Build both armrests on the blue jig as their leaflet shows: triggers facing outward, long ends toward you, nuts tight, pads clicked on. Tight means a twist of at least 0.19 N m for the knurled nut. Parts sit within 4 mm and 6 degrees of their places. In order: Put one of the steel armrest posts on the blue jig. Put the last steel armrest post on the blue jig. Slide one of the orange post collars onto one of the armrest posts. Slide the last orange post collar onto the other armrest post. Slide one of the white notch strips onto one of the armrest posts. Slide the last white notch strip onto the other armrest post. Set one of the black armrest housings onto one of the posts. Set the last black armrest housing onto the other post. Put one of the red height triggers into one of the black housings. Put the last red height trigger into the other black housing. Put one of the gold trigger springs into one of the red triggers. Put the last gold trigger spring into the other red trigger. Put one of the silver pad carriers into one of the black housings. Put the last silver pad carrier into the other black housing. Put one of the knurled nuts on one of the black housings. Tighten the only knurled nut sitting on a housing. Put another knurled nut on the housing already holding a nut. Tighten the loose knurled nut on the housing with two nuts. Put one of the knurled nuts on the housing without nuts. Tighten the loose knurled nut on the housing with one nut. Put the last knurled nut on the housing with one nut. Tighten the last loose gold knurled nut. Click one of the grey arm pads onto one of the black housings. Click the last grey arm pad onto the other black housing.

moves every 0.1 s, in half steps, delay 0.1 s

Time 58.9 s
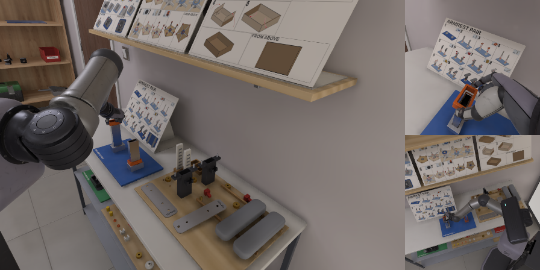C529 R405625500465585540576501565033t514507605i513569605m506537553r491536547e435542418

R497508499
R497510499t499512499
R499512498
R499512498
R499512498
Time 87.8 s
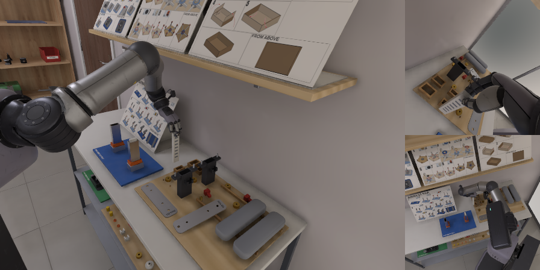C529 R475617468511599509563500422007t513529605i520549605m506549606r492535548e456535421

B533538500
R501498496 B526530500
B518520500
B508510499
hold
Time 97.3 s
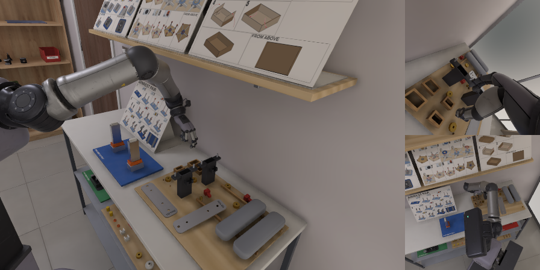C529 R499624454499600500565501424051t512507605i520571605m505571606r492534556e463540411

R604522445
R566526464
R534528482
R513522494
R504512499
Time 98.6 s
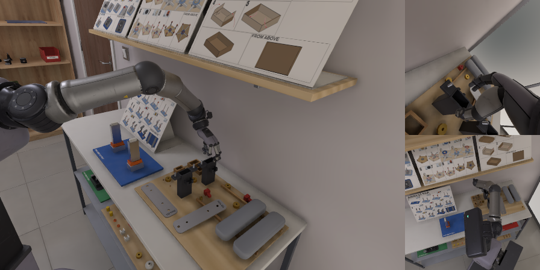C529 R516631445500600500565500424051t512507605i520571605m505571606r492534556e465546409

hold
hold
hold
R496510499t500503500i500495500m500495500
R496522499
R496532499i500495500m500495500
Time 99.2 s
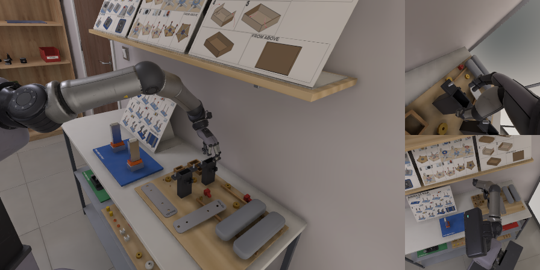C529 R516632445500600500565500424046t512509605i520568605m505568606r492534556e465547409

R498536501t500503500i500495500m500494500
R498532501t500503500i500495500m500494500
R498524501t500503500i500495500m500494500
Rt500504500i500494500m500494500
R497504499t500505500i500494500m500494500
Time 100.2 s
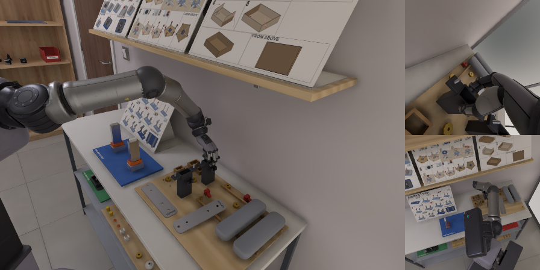C529 R516638445500600500565500424026t512517605i520555606m506555606r492534556e465550412

Rt502524493i498491496m499490495
Rt502523493i498489496m499489495r500500497
Rt502523493m500488495
R497494499r500500498
R497476499r500500498
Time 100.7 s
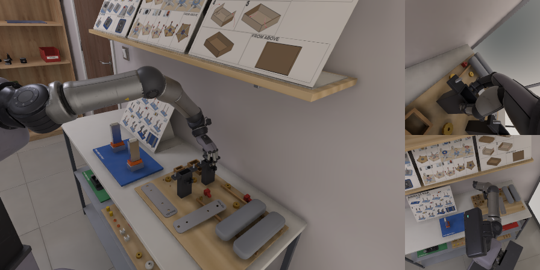C529 R516638445500600500565500424024t512518604i519555605m505554605r492534552e465550412

R497456499r500500498
R492440501
R480430504r500500498
R449428512
R416426521
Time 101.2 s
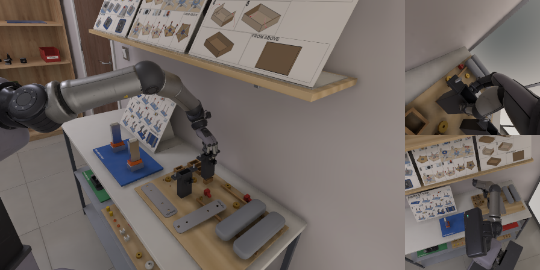C529 R513628446500600500565500424024t512519604i519555605m506555605r492534549e465544408

R382426531500502500500r500501498
R359422534e470430499
R344422537e465430507
R337422535
R334424534498502501500r500501499
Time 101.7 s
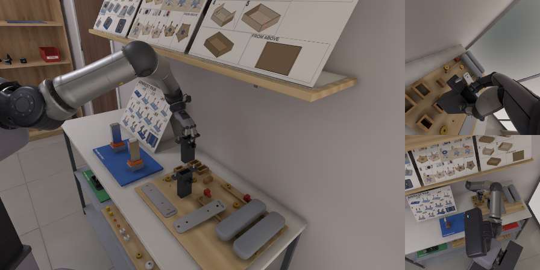C529 R487614453500600501564500423024t512519604i519555605m506555605r492535548e460531407

R332426534
R332430532
R330434533
R332440532
R337446530
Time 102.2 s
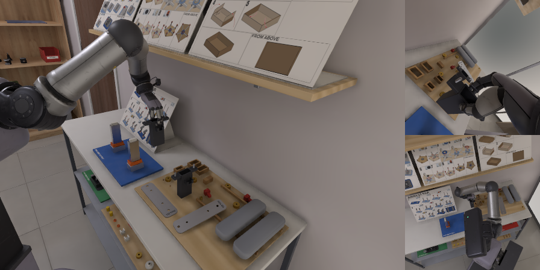C529 R455600460501600500564500423024t513519604i519555605m506555605r492536547e450521413

R361462525
R391480519
R428502513
R462518506
R482520504
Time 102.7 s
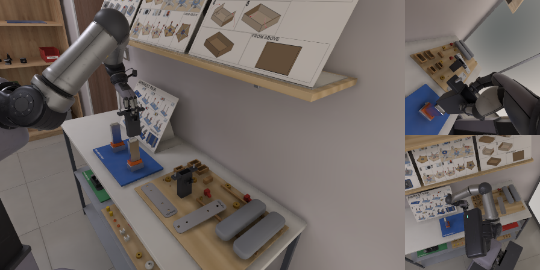C529 R435597464500600500563500423024t513519604i519555605m506555605r492536547e441517421

hold
hold
hold
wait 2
R499500498
R501502496503500501500
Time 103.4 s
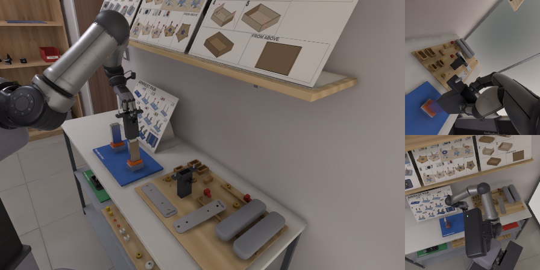C529 R435599464500600500563500423024t513519604i519555605m506555605r492536547e441518422

R502506493505500503500
R502508493
R500510494503500503500
R499512496
R497514499
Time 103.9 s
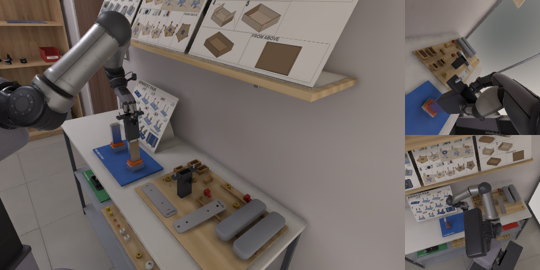C529 R435601463498600502563503423024t513519604i519555605m506555605r492536547e443518421

R497514499
R497514499
R497512499
R497510499
R497510499
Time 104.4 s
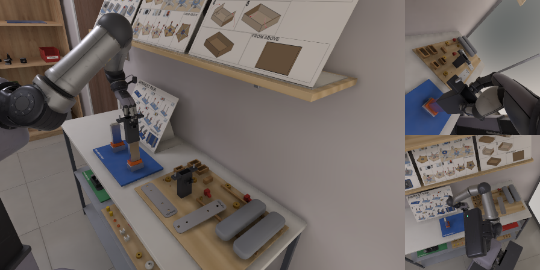C529 R435604463498600502563503423024t513519604i519555605m506555605r492536547e443520422

R498510501
R498512501t501522494i499489497
R498510501
hold
hold
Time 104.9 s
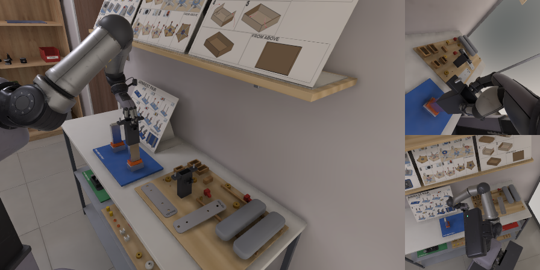C529 R435606463498600502563503423024t512518605i520554605m506555605r492536547e443520423

hold
hold
R497520499
R497544499
R497570499
R497582499499502498500
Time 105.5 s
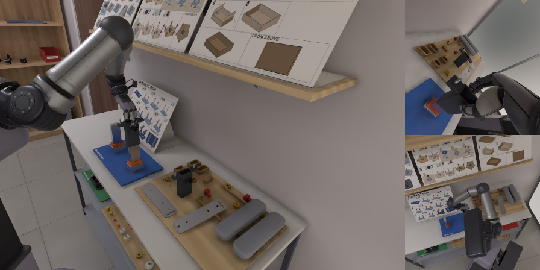C529 R435610463498600502564503423024t512518605i520554605m506554605r492536547e443523426

R497582499
R497572499502502499500
R497556499
R499538498
R497522499
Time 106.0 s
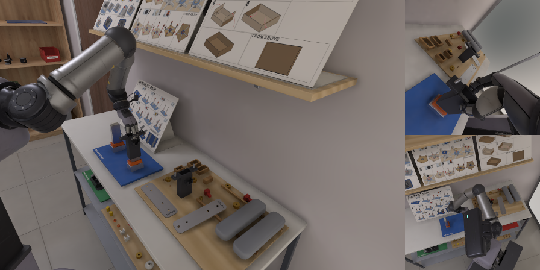C529 R435626463498600502563503422024t512518605i520554605m506555605r492536547e442529432

R497510499
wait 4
Rt503523494
hold
R499500498
hold
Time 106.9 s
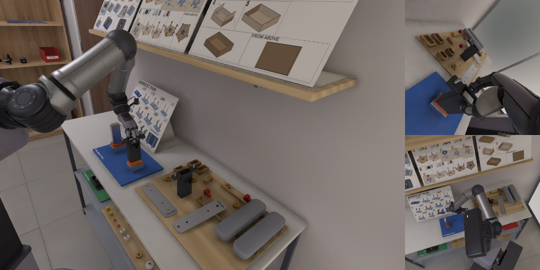C529 R435627463498600503563503422024t512518605i520554605m506554605r492536547e442530433

hold
Rt501512497i500495498m499494498
R497498499t500501500i500500501m500499500
R497496499t500499500i500502500m500502500
R497492499t500498500i499503500m500503500
R497478499t500497500i500504500m500504500
R499460498t500493500i500509500m500508500r500499502
R506454494t501489500i500514500m500514500r500499504
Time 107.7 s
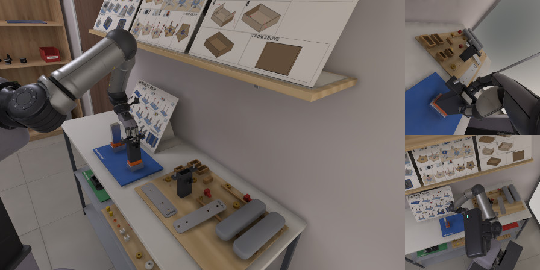C529 R435624463498600503563503422034t512513605i520560606m506560606r492536547e443529431

R518458484t501493500r500499504
R543472465497500499500r500499505
R571488447t500500499r500499505
R596506428t500501500
R613518416497498499500
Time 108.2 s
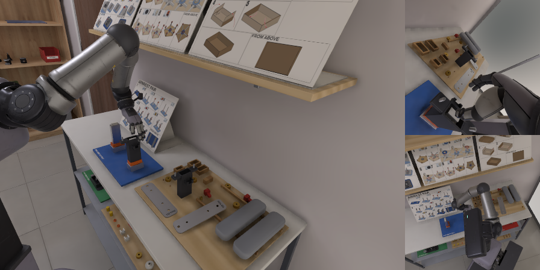C529 R445620456499600502563502422052t513507604i520571606m506572606r492534554e449526421

R624528409r500500501e554508415
R626534408497496497500e546512417
R630534409e539512422
R631530411497498497500e529508429
R629520413e508488453
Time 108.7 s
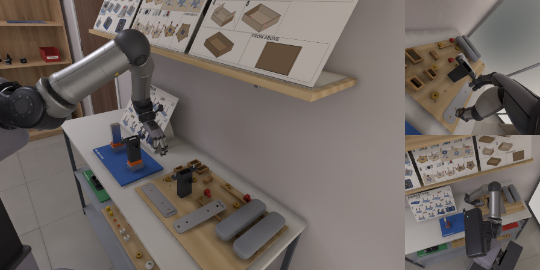C529 R471626438499600501564501423051t513507605i520571606m506572606r492534555e458528405

R625510419e487472481
R608502433e477470501
R584502447e481478513
R553510468e490494516
R528518482
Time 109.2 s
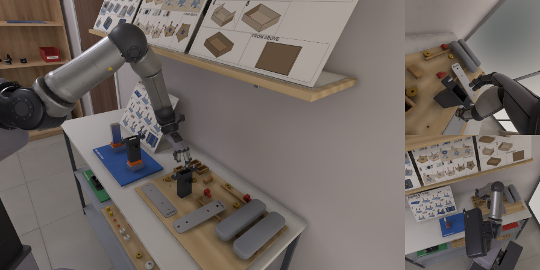C529 R491628425499600500564500423051t513507605i520571606m506572606r492534555e456524403

R510518492
hold
hold
R498500501
hold
hold
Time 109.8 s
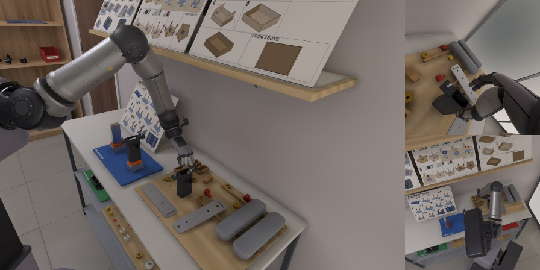C529 R492630425500600500564500423051t513507605i520571606m506572606r492534555e456525405

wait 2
R498510501t500504500i500496500m500495500
R496524501
R496536501500498500500m500495500
R498540501t500504500i500495500m500494500
R498534501t500504500i500495500m500494500
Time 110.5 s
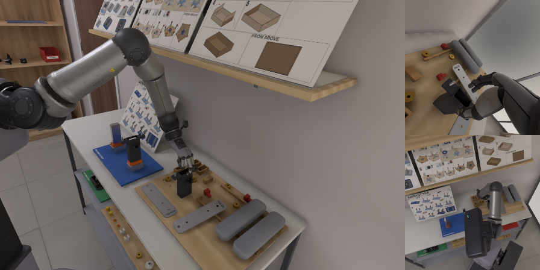C529 R492634425500600500564500423044t513511605i520568606m506566606r492534555e458528407

R498524501t500504500i500495500m500494500
Rt500504500i500494500m500494500
R498506501t500505500i500494500m500494500
Rt500505500i500494500m500494500
R497500499t500505500i500494500m500494500
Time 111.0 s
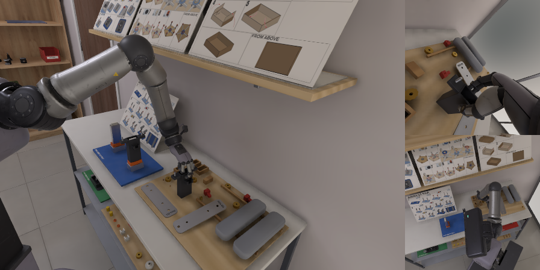C529 R492638425500600500565500424028t513517605i520559606m506557606r492534555e459531408

Rt500501499i500493499m500499499
Rt500506499i500497499m500496498
Rt501515497i499494498m499493497r500500498
Rt502523494i499492497m499490496
Rt502524493i498490497m499489496r500500497
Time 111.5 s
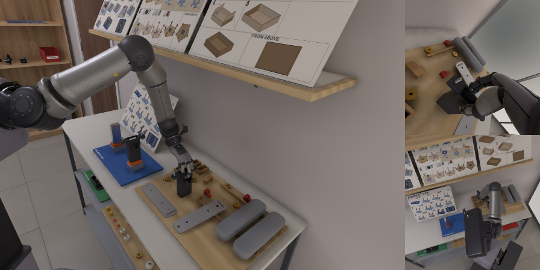C529 R492639425500600500565500424025t513518605i520555605m505555605r492534554e459531408

Ri498489497
R498494501m500488496r500500498
R498478501r500500498
R498458501r500500498
R497442503500498500500
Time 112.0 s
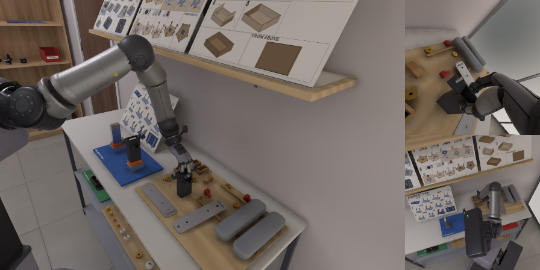C529 R492636425500600500565500424024t513519605i519555606m506555606r492534551e458529407

R493436511500492500500r500500498
R484450528500474500500
R475466551500456500500
R463480573500434500500t501523493r500501499
R454486589500420500500
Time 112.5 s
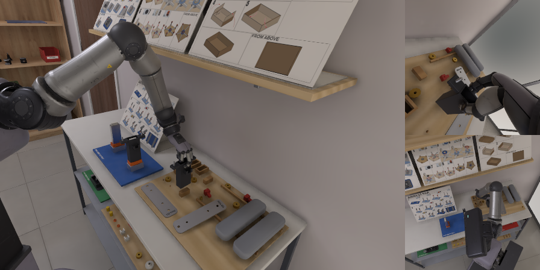C529 R489627431500600500579500438024t513519605i519555606m506555606r492534549e454522406

R445490596499410498500
R440490598500406500500r500501499
R436488599500404500500
R433486598500402500500
R432484594500402500500e488488502
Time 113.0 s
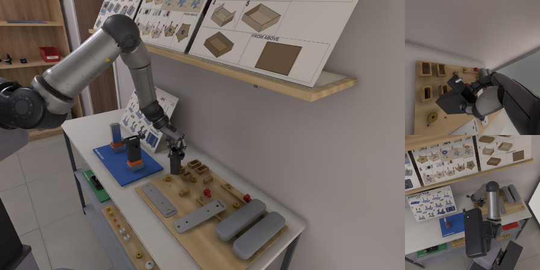C529 R478626451500600499600500497024t513519605i519555606m506555606r492536547e449519411

R429480591500402500500
R426476588500402500500
R423472584500402500500
R418468582503402501500
R414464579503404501500
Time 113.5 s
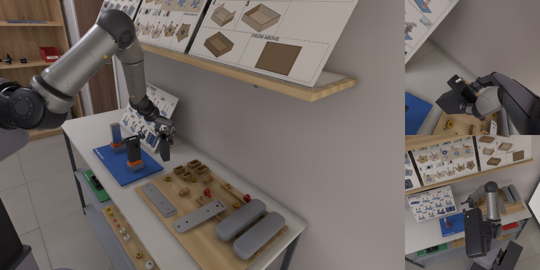C529 R466622467501600499584500554024t513519605i519555606m506555606r492536547e446516411

R409460574501404502500
R406454571500404500500
R400450569500404500500
R395446566500404500500
R388440562500406500500
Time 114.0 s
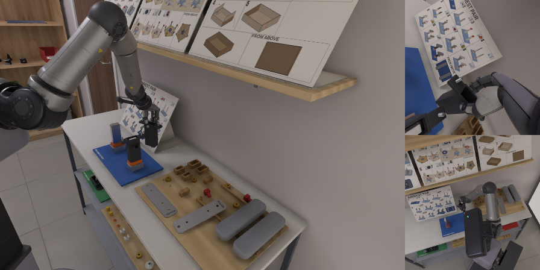C529 R448614482500600499533500595024t513519605i519555606m506555606r492536547e439511413

R382436558500406500500
R375434554501408502500
R369434550501412502500e444484527
R364436547501416502500
R365442544500422500500
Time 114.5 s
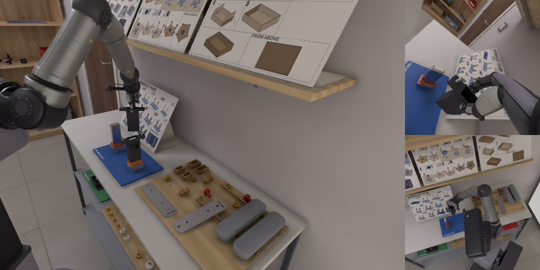C529 R424602493500600500471500596024t513519605i519555606m506555606r492536547e428507419

R382460539500434500500
R405480531500450500500
R439502518501468502500
R467516509501484502500
R486518502
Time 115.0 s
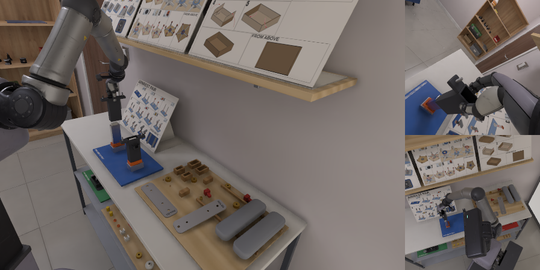C529 R405597500500600500437501578024t513519605i519555606m506555606r492536547e422509425

R496512499
hold
hold
hold
hold
R496500501501498497500
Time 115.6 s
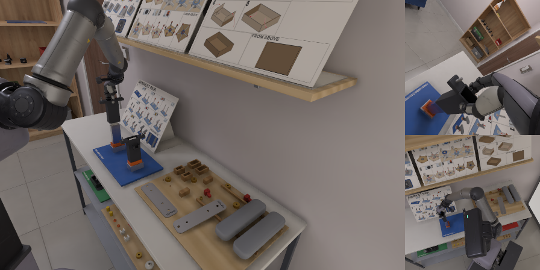C529 R404599500500600500436500577024t513519605i519555606m506555606r492536547e423510426

R494504502501494496500
R494506502
R496510499
R497512499
R497514499
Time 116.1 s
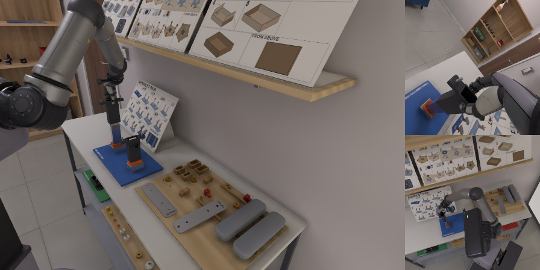C529 R404601501502600500434501575024t513519605i519555606m506555606r492536547e423511427

R497512499
R497510499
R497510499
R497510499
R497510499
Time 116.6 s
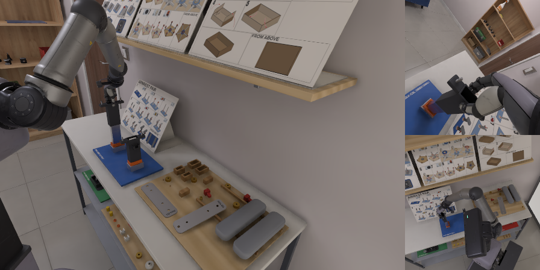C529 R404604501502600500434501575024t513519605i519555606m506555606r492536547e424512428

R497510499
R497510499
R497510499
R497508499
hold
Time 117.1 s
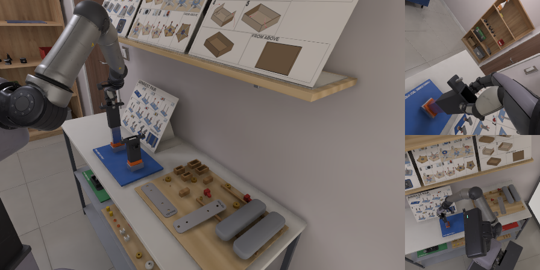C529 R404606501502600500434501575024t513519605i519555606m506555606r492536547e425513429

hold
Rt503523493i499489496m498488494r500501499
hold
hold
hold
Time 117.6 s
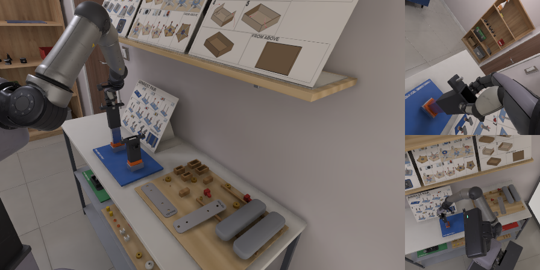C529 R404606501502600500434501575023t513519605i520555605m504555605r492537546e426514429

R497502499i499489497m500489496
R497520499
R497544499500498500500
R499568498
R500582500500498500500t501522493
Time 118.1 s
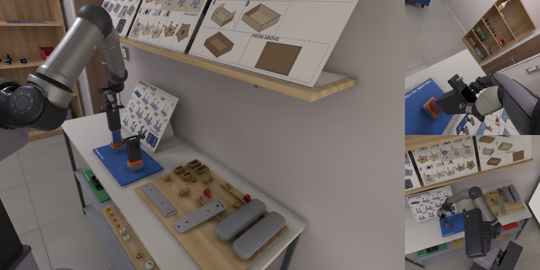C529 R404612501502600500433501575024t514519605i520556606m504555606r492537546e428517432

R500582500500496500500
R499572498
R497556499
R497538499
R497522499
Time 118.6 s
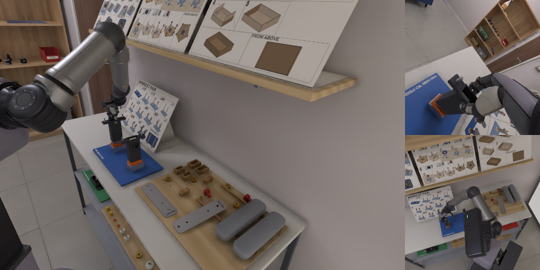C529 R404626501502600500432501573024t513519605i520556606m504555606r492537546e433527437

hold
Rt500522493
hold
hold
Rt500512498i500494499m500494498
R497496499t501500500i500500501m500499500
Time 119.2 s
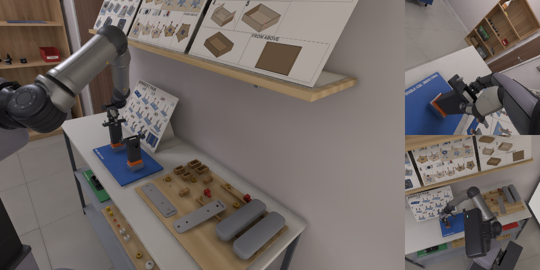C529 R404627501502600500432501573024t513519605i520556606m504555606r492537546e434528437

Rt500499500i500502500m500501500
R497492499t500498500i500503500m500503500
R499472498t500497499i500504499m500504499
R499450498t500493499i500508499m500509499r500499502
R497434499t500494500i500508500m500509500r500499504e472450478
R497430499t500498500i500505500m501506500r500499504e469450476
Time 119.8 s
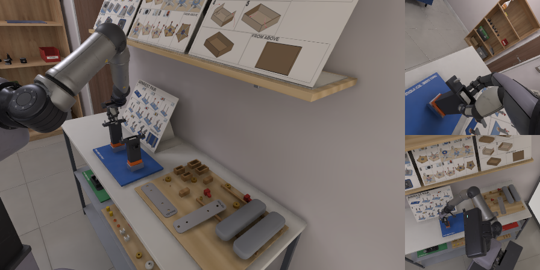C529 R404622501502600500432501573037t513513604i520563605m504562605r492536547e432523435

R497448499r500499505e475462483
Rr500499504e486480490
Rr500499504
hold
R497496499t499500500
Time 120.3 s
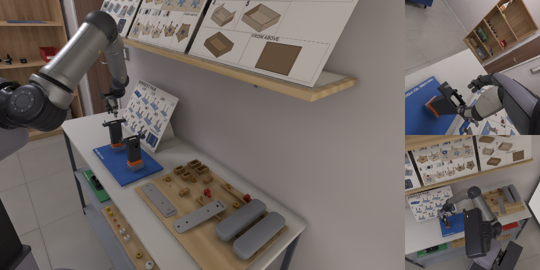C529 R404615501502600500432501573041t513512604i520566605m505566605r492534554e429519433

hold
Rr500500501 B499499500
B496495500
B489488500
B481479500
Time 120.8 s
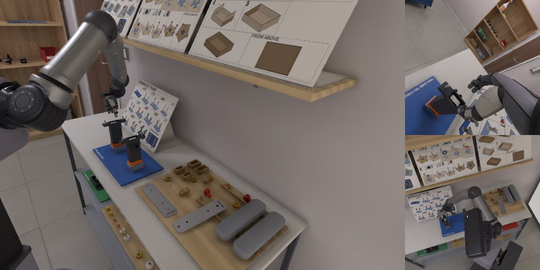C529 R405615500502600499432502573041t512512604i520566605m505566605r492534556e431519431

B474470500
B468463500
B462458500
B459454499
B458452499
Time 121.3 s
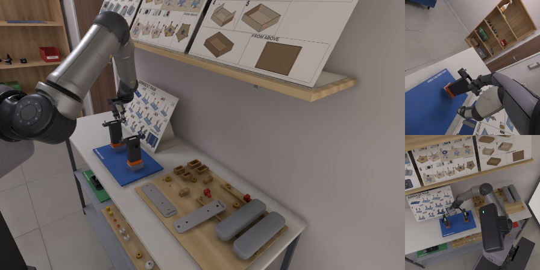C529 R423614478502600500432501574041t512512604i520566605m505566605r492534556e449519410

B457452500
B458453500
B461456499
B466461499
B471467500
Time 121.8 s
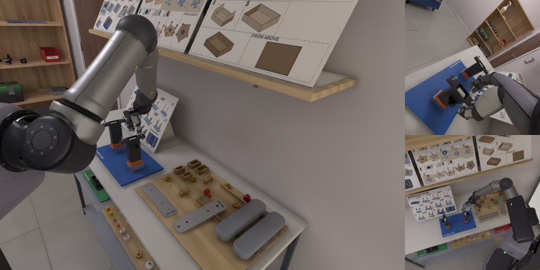C529 R445614452501600500432501574041t512512604i520566605m505566605r492534556e470519385

B477474500
B484482500
B493492500
hold
hold
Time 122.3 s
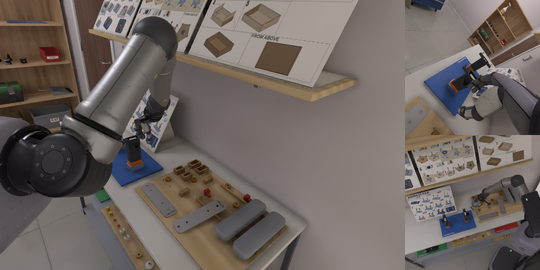C529 R452614443501600500432501574041t512512604i520566605m505566605r492534556e477519376

hold
hold
hold
hold
hold
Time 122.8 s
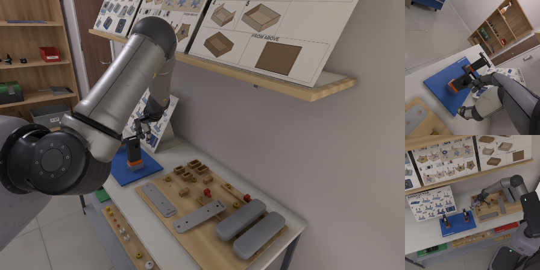C529 R452614444502600500432501574041t512512604i520566605m505566605r492534556e477519376

hold
Rt500499500i499502500m500498499
Rt500494501i498509501m499487493
Rt500485501i495517500m499478481
Rt500481499i495519498m500474468
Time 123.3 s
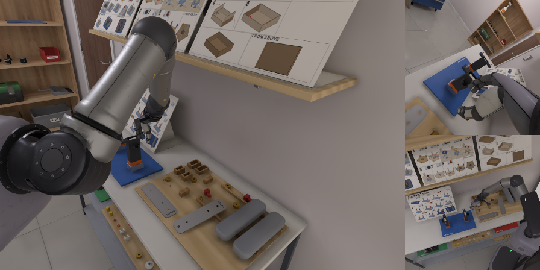C529 R452614444502600500432501574044t512509605i519572606m504558601r492534556e477519376

Rt500484498i495514497m501483466
Ri497507498
Rm501499490
Rm500500496
hold
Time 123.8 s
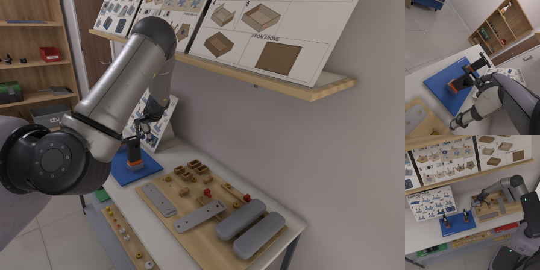C529 R452614444502600500432501574061t512490603i513589604m505537563r492534556e477519376

Rm500500499
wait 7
R515508495500512500500t501513501i500486501
R534518489500526500500t501516501i500483501
R560528482500550500500t500514501i500484501
R575534477500568500500t500511500
R588542473500584500500i500495500
